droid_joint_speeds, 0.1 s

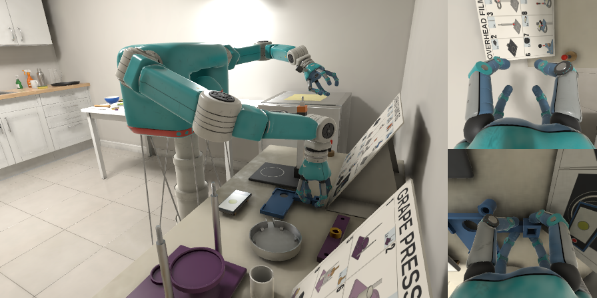R joints 66 35 -74 74 -105 78 -77, 518 -183 19, -1 -2 -100, 62 -78 1, 26, tips 0 -16 120, 24 0 122, 0 22 122, -16 0 120. L joints 57 86 -56 121 -106 33 -99, 514 266 272, 65 -48 -59, -76 -49 -43, 56, tips 0 34 123, 35 0 123, 0 -35 123, -35 0 123. Torso joints 455. Base. Camera 579 -917 441, -39 86 -34, 92 39 -6

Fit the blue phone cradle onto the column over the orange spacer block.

[0.15, 0.14, 0.07, 0.29, 0.11, 0.21, 0.15, 0.91, 0.000, 0.000, 0.000, 0.000, 0.000, 0.000, 0.000, 0.000, 0.000, 0.000, 0.000, 0.000, 0.00, 0.00, 0.00, 0.00, 0.00, 0.00, 0.00, 0.56, 0.000, 0.000, 0.000, 0.000, 0.000, 0.000, 0.000, 0.000, 0.000, 0.000, 0.000, 0.000, 0.000, 0.000, 0.000, 0.00]
